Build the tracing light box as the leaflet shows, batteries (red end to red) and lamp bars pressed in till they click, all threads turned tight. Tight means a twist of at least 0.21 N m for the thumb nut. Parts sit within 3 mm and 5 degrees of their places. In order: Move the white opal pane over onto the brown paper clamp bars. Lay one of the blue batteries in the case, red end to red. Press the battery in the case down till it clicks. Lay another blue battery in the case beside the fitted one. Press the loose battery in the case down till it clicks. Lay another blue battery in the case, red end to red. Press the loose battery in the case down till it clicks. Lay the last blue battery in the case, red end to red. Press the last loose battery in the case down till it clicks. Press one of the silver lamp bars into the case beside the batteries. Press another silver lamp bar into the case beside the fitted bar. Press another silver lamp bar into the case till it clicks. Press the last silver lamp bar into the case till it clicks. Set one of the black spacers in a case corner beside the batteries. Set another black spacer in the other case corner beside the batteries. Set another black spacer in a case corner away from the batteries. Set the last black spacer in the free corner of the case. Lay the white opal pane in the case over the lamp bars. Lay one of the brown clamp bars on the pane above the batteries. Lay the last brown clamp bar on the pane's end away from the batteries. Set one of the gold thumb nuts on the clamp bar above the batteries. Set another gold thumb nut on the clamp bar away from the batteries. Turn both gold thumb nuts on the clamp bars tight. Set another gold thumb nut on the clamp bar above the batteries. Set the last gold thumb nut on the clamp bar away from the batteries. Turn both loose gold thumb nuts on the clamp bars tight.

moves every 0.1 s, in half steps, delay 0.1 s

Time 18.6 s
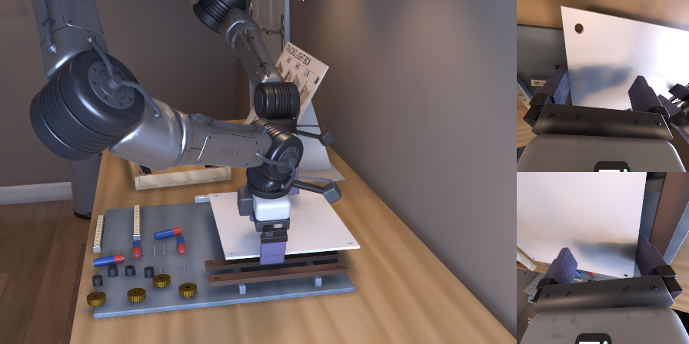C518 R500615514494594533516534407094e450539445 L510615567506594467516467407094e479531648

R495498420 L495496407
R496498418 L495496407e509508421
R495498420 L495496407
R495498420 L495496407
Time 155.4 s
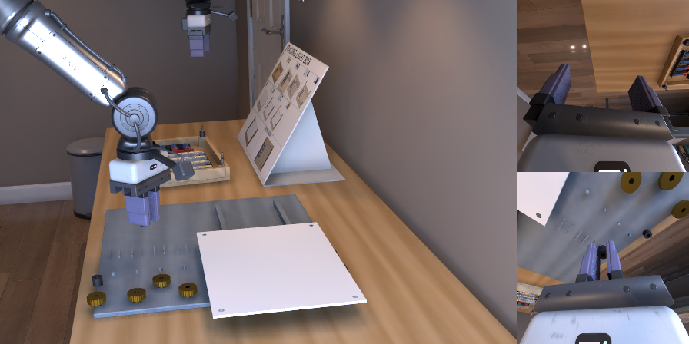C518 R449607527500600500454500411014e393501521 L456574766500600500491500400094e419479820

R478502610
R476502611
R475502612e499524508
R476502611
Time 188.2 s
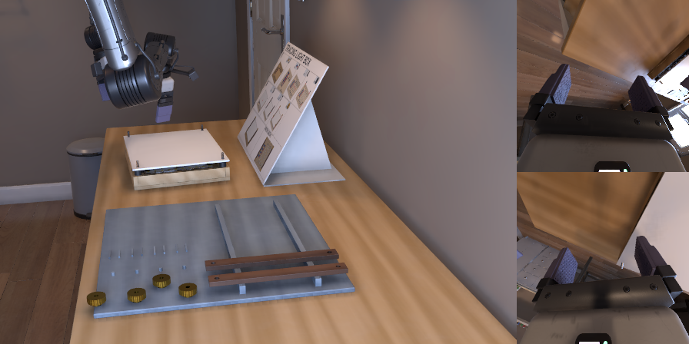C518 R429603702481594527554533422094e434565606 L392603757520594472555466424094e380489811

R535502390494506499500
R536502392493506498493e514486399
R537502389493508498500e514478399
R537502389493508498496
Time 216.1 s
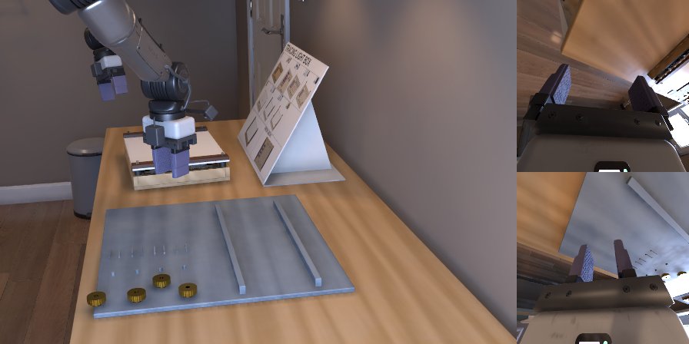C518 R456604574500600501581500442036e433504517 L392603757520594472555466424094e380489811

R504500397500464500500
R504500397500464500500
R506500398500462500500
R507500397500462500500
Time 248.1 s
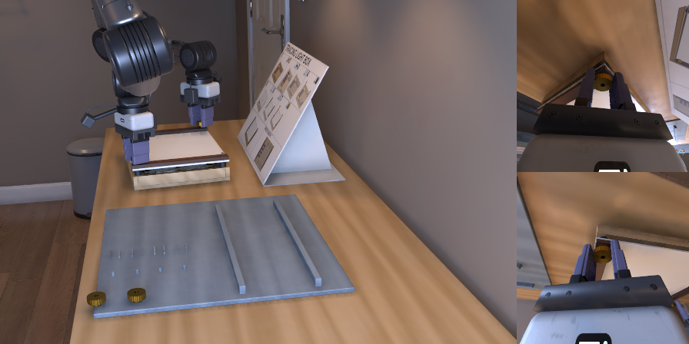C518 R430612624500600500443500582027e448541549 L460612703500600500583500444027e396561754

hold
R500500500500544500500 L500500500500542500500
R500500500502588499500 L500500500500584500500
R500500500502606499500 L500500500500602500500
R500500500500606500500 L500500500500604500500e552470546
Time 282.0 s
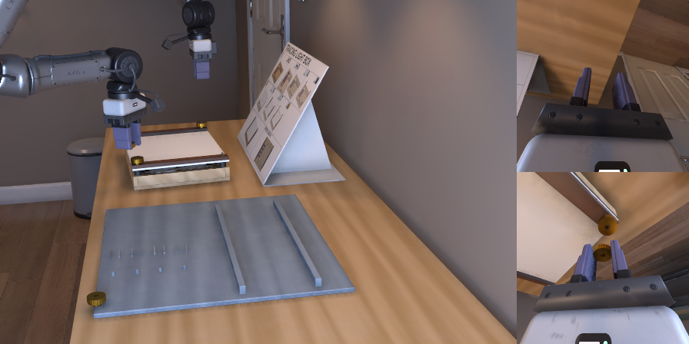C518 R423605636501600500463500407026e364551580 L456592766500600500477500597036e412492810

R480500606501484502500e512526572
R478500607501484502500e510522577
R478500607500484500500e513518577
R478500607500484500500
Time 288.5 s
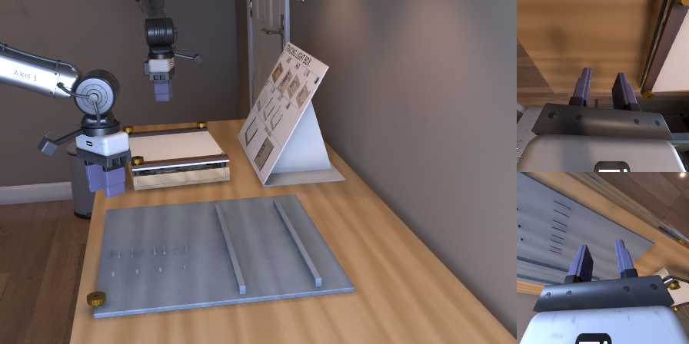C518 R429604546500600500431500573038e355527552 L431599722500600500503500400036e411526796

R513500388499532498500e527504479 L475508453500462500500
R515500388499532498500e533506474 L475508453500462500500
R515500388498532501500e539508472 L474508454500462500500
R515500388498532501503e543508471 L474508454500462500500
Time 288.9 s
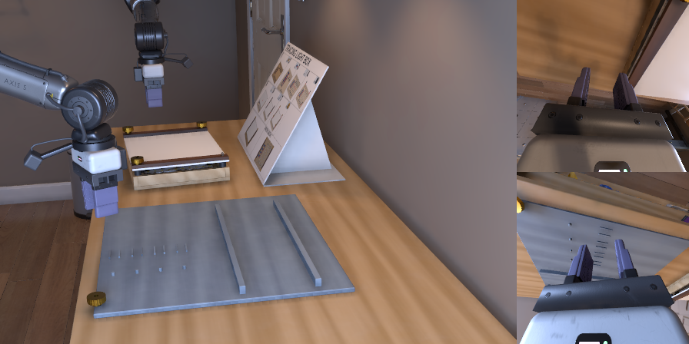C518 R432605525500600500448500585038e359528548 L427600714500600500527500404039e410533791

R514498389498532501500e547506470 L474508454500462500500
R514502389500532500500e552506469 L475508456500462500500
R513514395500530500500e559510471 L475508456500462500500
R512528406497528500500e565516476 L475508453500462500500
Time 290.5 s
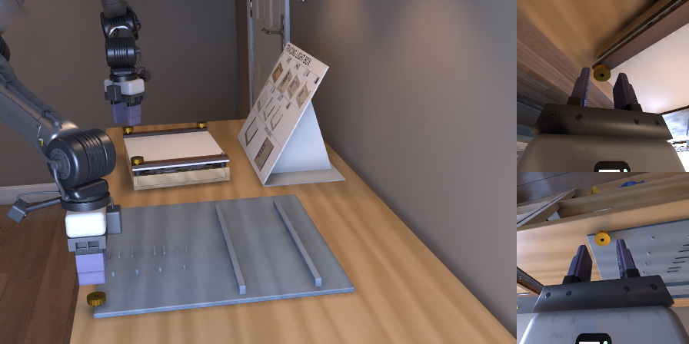C518 R436617488500600500483500599041e383535539 L413606690500600500583500444039e397553770

R500540500
R502538499
R500532500
R500518500
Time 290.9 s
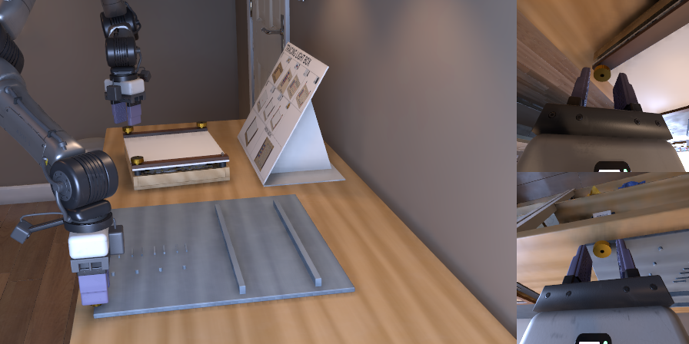C518 R436624488500600500483500599041e388539540 L413606690500600500583500444039e397553770

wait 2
R500500500500500500460
hold
R500500500
hold
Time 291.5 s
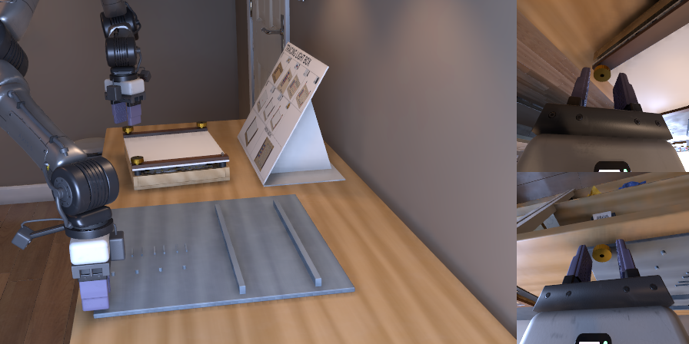C518 R436625488500600500483500599041e388539540 L413606690500600500583500444039e397553770

hold
hold
hold
hold
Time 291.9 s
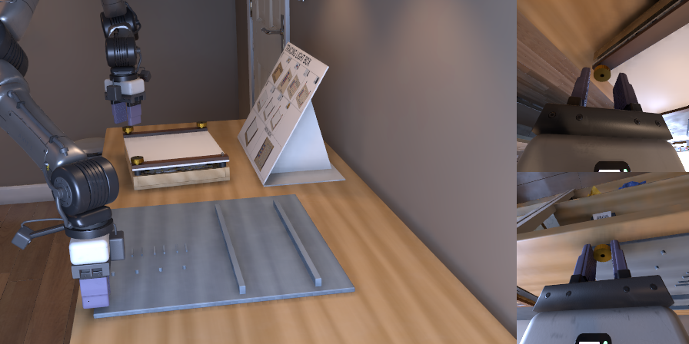C518 R436625488500600500483500599026e388539540 L413606690500600500583500444039e397553770

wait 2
R500478500
R500452500
R500420503500498500500
R503406510500494500500e448456483
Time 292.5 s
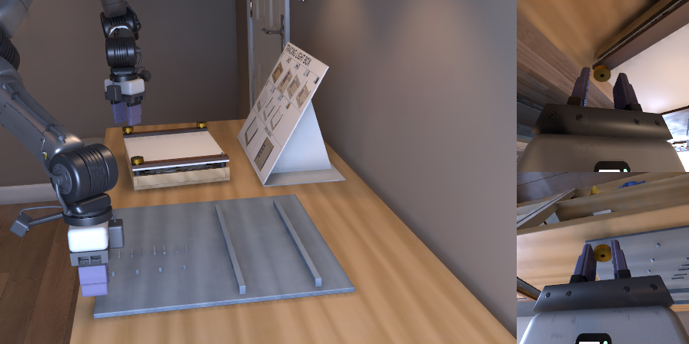C518 R436618488500600500483500599026e385537539 L413606690500600500583500444039e397553770

R511424542500484500500e450464492
R520456573502472499500e460480504
R524484594503464500500e470492511
R526496597503460500500e480498511
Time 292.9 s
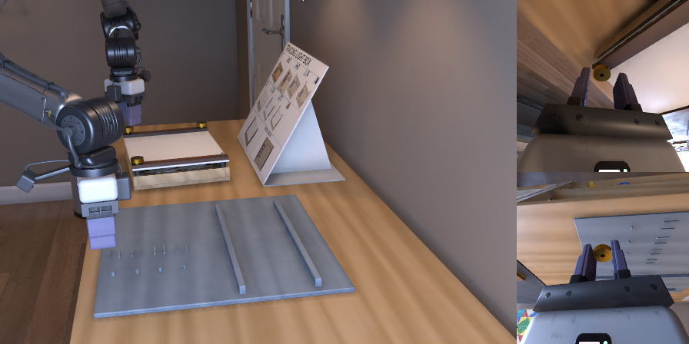C518 R440604501500600500465500594026e373530539 L413606691500600500583500444039e397553770

R525502595500460500500e486502508
R526502597500462500500e491502507
R525502598502462499500e497504505
R525502595503462500500e502504503
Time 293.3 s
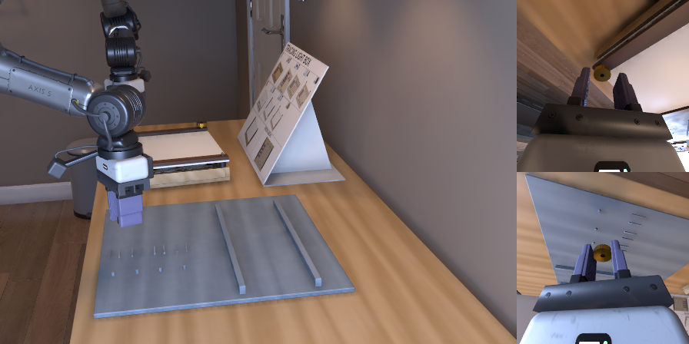C518 R445605521500600499440501580026e371530541 L413606690500600500583500444039e397553770

R525502595501462502500e508506501
R525500595500462500500e513508500
R525500595502462499500e517512499
R525500595502462499500e523514500
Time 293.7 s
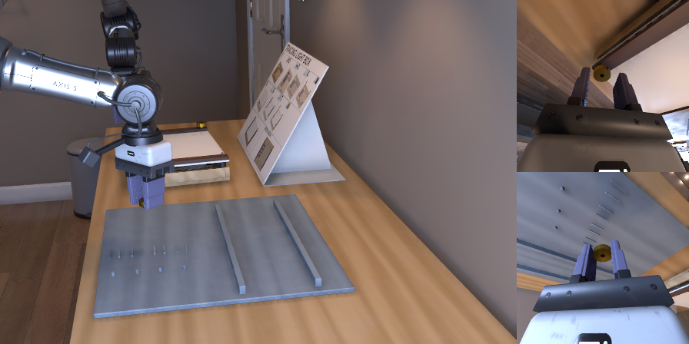C518 R451605541500600500420500560026e373532541 L413606690500600500583500444039e397553770

R527500594500460500500
R527500594500460500500
R525500595503462500500
R525500595503462500500
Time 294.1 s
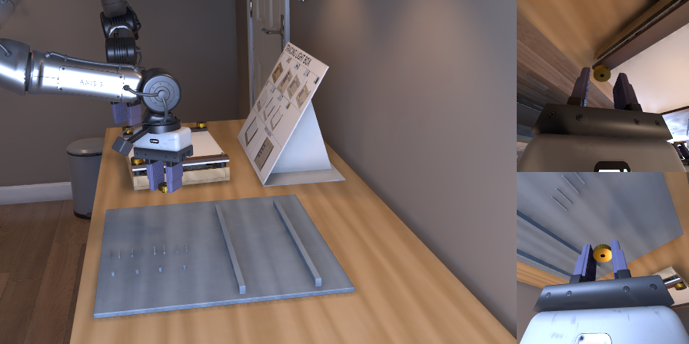C518 R456605561500600500406500535026e380536541 L413606690500600500583500444039e397553770

R525500595500462500500e547530508
R525500595500462500500e553532512
R525500595500462500500e553534519
R525500595500462500500e555538528
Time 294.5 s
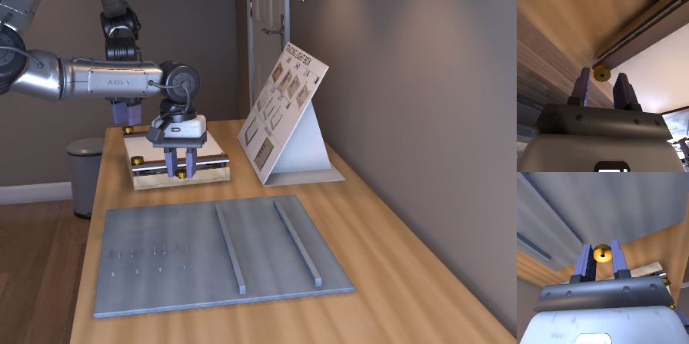C518 R462605582500600500400500507026e391543544 L413606690500600500583500444039e397553770

R525500595501462502500e556538532
R525500595503462500500e557540536
R527500594502462499500e557538542
R525502595500462500500e559538548
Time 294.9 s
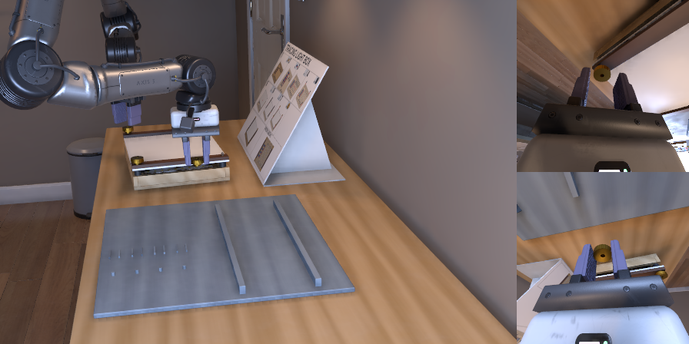C518 R467605602500600500402500479026e403552552 L413606690500600500583500444039e397553770

R525500595500462500500e560534552
R525500595500462500500e559532555
R525500595501462502500e562528558
R524500594501462502500
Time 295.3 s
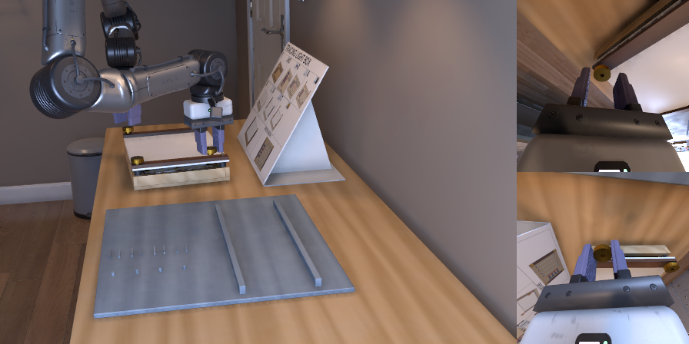C518 R472605620500600500410500456026e413557560 L413606690500600500583500444039e397553770

R522500582502466499500
R518500567502474499500
R511500540500484500500
hold
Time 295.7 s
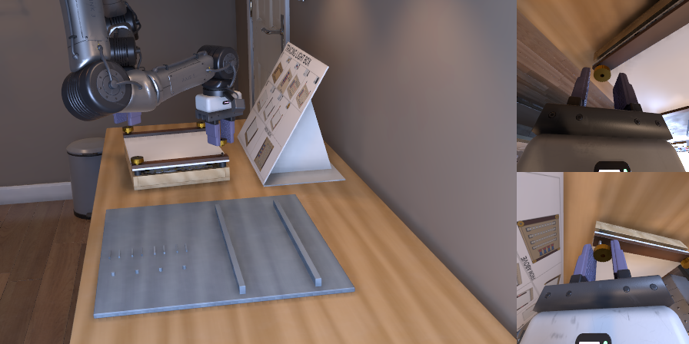C518 R477606636500600500423500436026e425562573 L413606691500600500583500444039e397553770

hold
hold
hold
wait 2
R498514501 L498512501
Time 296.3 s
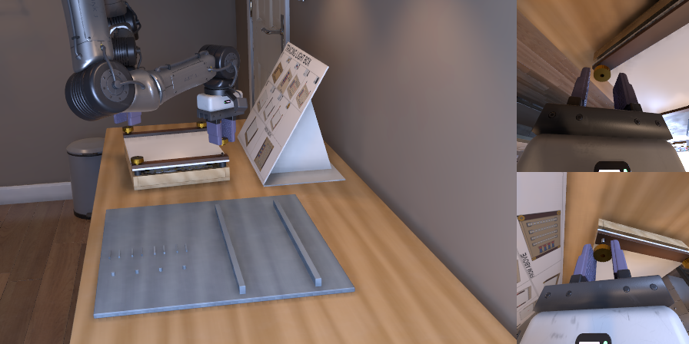C518 R477606636500600500423500436026e425562573 L413606690500600500583500444039e397553770

R498528501 L498522501
R498530501 L498526501
R500520500 L500524500
R500510500 L500516500
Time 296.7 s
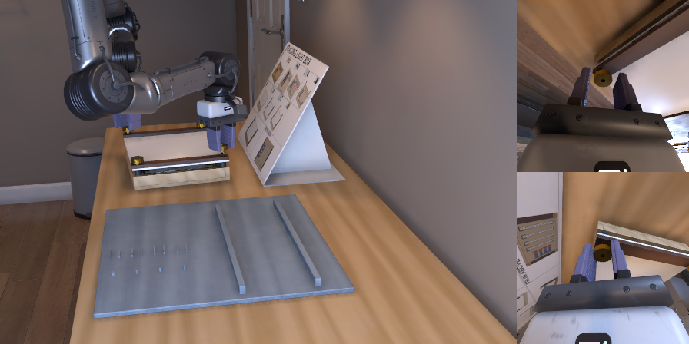C518 R477610636500600500423500436026e424562574 L413611691500600500583500444039e396553770

hold
hold
L500500500501500502461
hold
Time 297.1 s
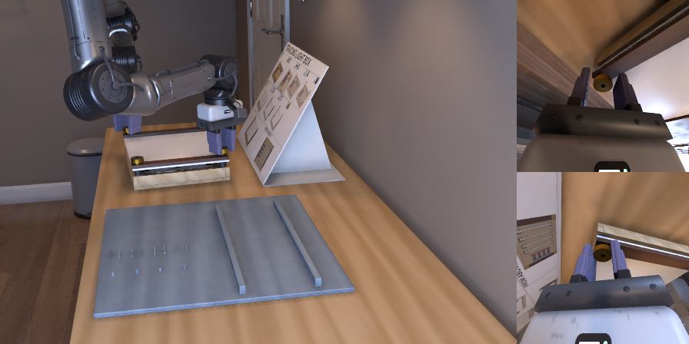C518 R477611636500600500423500436026e424562574 L413612691500600500583500444039e396553770

hold
hold
hold
hold
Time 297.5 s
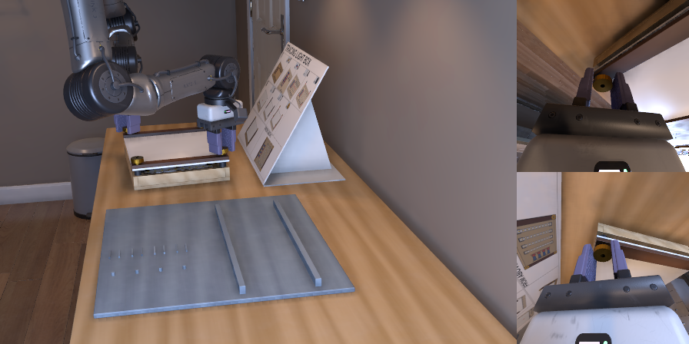C518 R477611636500600500423500436026e424562574 L413612691500600501583501444027e396553769

hold
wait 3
R500502500500512500500 L499498498500544500500e533494507
R500502500500524500500 L499498498498590501500
R500502500500530500500 L500498500498610501500e575486507
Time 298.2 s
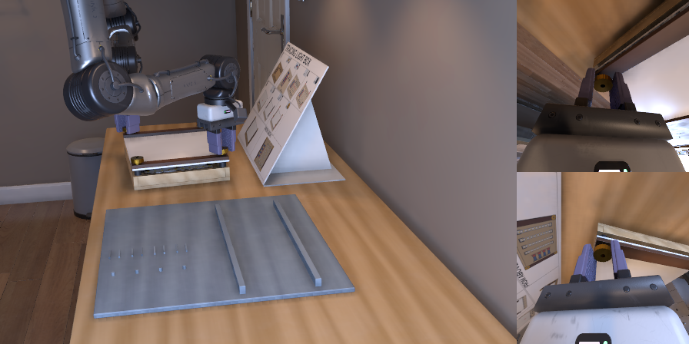C518 R477611636500600500420500440026e422563575 L413612691500600501569501427027e403552770

R500502500500530500500 L500498500500610500500
R500502500500530500500 L500498500500610500500e577482500
R500502500500530500500 L500498500500610500500
R500500500500530500500e487504513 L500498500500610500500e579478490
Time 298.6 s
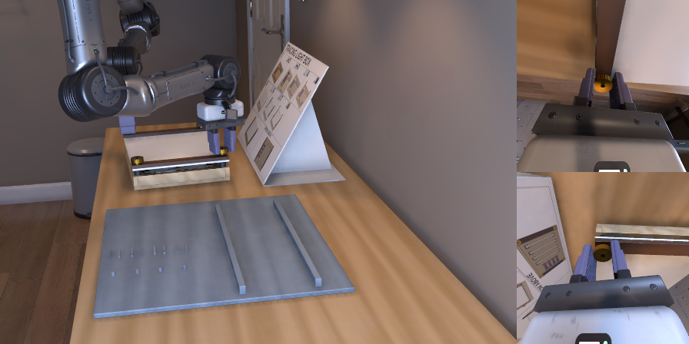C518 R477611636500600500409500459026e419564578 L413612691500600500495500400027e418549770

R500500500500530500500 L500498500498610501500
R500500500500530500500 L500498500500610500500e583474479
R500500500500530500500 L500498500500610500500
R500500500500530500500 L500498500500610500500e561480477
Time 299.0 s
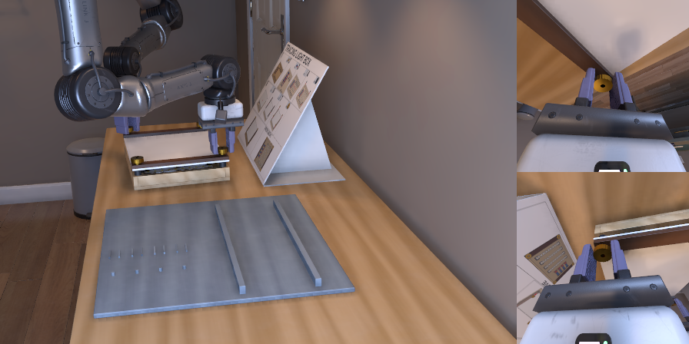C518 R477611636500600500402500480026e416565582 L413612690500600500424500435027e435544766

R500500500500530500500 L500498500500610500500e525492490
R500500500500530500500 L500498500500610500500e504498499
R500500500500528500500 L500498500500610500500e501498502
R500500500500528500500 L500498500500610500500e497500502
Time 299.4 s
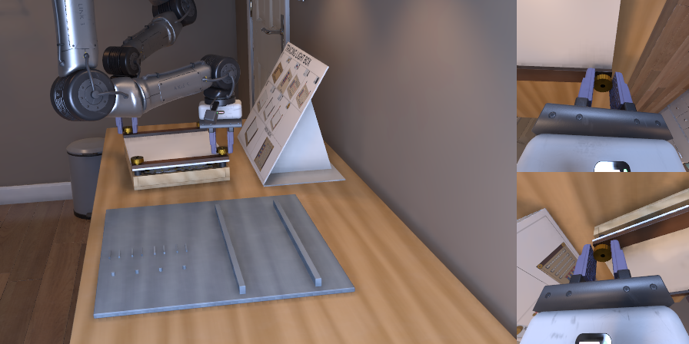C518 R477611636500600500400500502026e413566586 L413612690500600500400500510027e439543764

R500500500500530500500 L500498500500612500500e497500502
R498500501500530500500 L500498500500610500500e503498500
R498500501500528500500 L500498500500610500500e500500500
R498500501500528500500 L500498500500610500500e500500500
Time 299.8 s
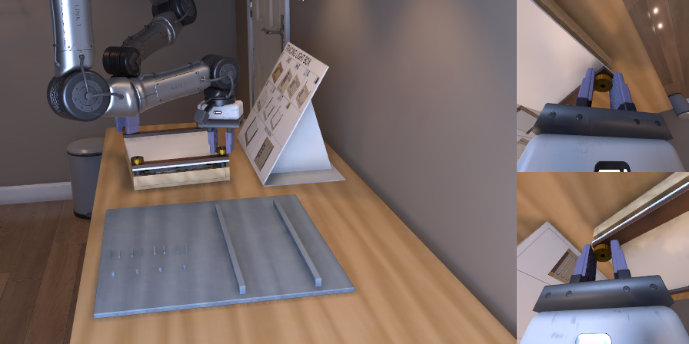C518 R477611636500600500403500523026e409567590 L413612690500600500438500579027e439543764

R498500501500530500500 L500498500500610500500e506498498
R498500501500530500500 L500498500500610500500e504498499
R498500501500530500500 L500498500500612500500e500500500
R498500501500528500500 L500498500500612500500e503498498
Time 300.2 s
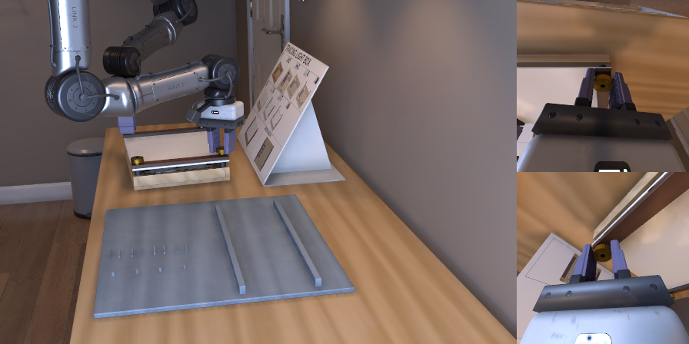C518 R477611636500600500410500543026e406567595 L413612690500600500514500599027e439542764

R498500501500528500500 L500498500500610500500e498500501
R498500501500528500500e479500535 L500498500500612500500e498500501
R498500501500528500510e475500548 L500498500500604500510e504498499
R498500501500518500509 L500498500500566500509
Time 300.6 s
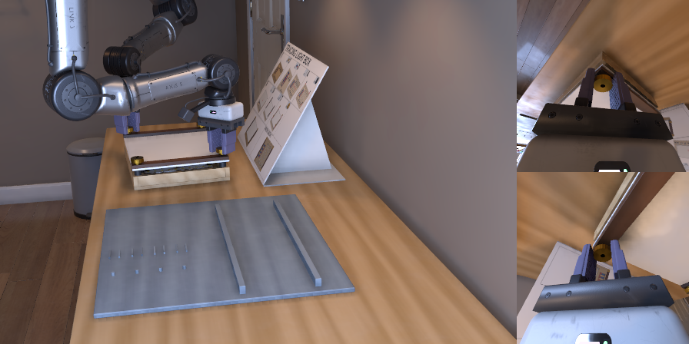C518 R477611636500600500421500561026e403567602 L413612691500600500581500558027e440542764

Le503498498
L500498500500504500500
hold
hold
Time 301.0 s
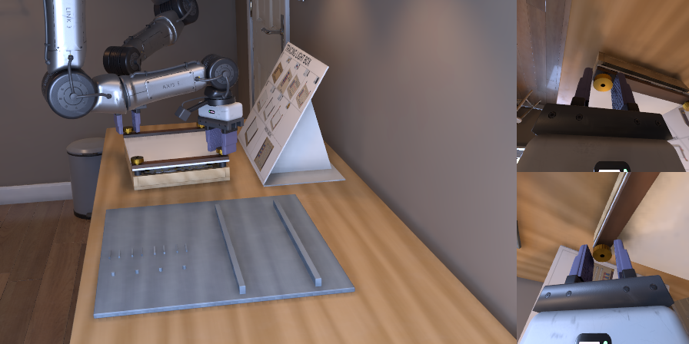C518 R476611636500600500425500566035e402567604 L413612690500600500591500541036e440542764

R500500500500496500500 L500500500500496500500
R500502500500484500500 L500500500500484500500
R500504500500466500500 L500500500500468500500
R502504499500436500500 L500500500500444500500
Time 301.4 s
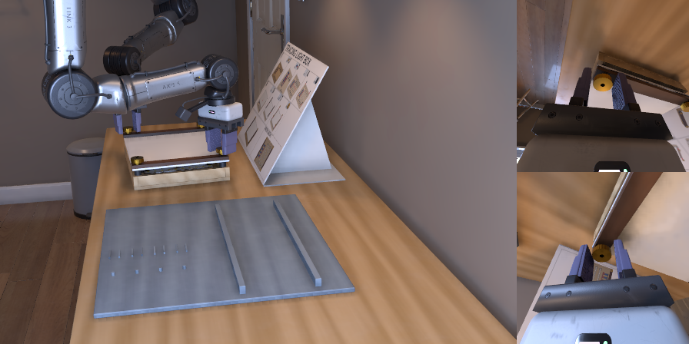C518 R477611637500600500421500562035e402567603 L413612690500600500589500545036e439542764

R502502499500408500500 L499500498500424500500
R502500499500396500500e552494420 L500500500500414500500
R499500498500394500500 L500500500500412500500
R500500500501392502500 L500500500500412500500
